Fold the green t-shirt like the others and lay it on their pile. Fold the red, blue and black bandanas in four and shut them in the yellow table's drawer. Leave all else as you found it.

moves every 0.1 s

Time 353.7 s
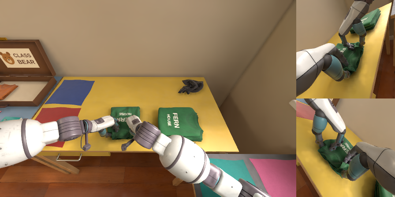C548 R481669333495599511458488590025t521535653i530580655m506581655e594649254 L450669332508599509434512426021t521463654i530423655m506420655e339575250 E500548

Rt500504500i500495500m500494500 L501505501t500494500i500509499m500506500
R499504502t500504500i500494500m500494500 Lt500494500m500506500
Rt500504500i500494500m500494500 L501505500t500494499i500501499m500506499
R499504501t500505500i500494499m500499499 L501505500t500493499m500506499
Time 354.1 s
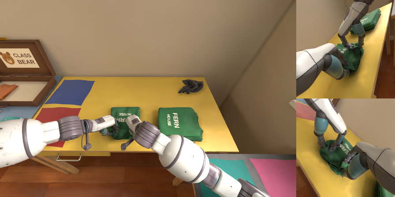C548 R480669334495599512458487590016t521538653i530574655m505577655e594649254 L451669333508599509434512426010t521458654i530428655m506426655e339575250 E500548

R499504501t500505500i500493499 L501505500m500506499
R499504501t500505500i500493500 L501505501t501495500m500501500
R499503501t500506500i500499500 Lt501494500m500499500
R499504501t500506499 L501504501t500494500
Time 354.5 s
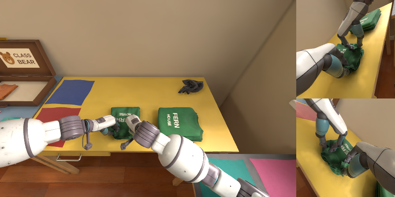C548 R480669334495599512458487590011t522543654i530572656m505577654e593649254 L451669333508599509434512426006t521454654i530428654m505427654e340576251 E500548

R499504501t500507500 Lt501492497i500504499m500503499
Rt500507499 Lt502479492i499513496m501509497
Rt500507499 Lt504468486i499520492m501513495
Rt500510497i500492498m500497500 Lt504467485i499521491m501513495
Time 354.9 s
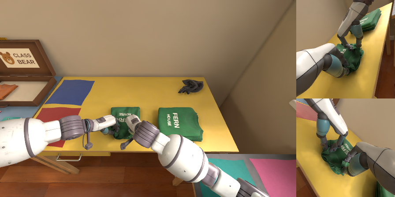C548 R480669334495599511458488590008t522546654i530572655m505577654e593649254 L451669333508599509434512426001t521451653i529430654m506430654e340576251 E500548

Rt502522492i499484495m501493498
Rt503532485i499477490m501489496
Rt504533485i499476490m501490496
hold
hold
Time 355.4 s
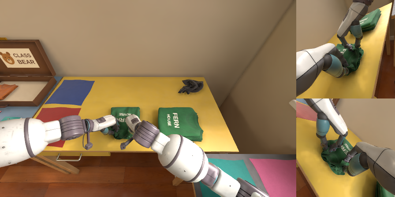C548 R480669334495599511458487590000t522551653i532571655m506572653e593649255 L451669333508599509433512426001t521451653i528430654m506430654e340576251 E500548

R500498500 L499499500
R500493501497500499500e500496510 L499494501498499501500
R500489501i497476489 L499490501497499502500
R501487502497500498500t504531486 L500488501497500502500
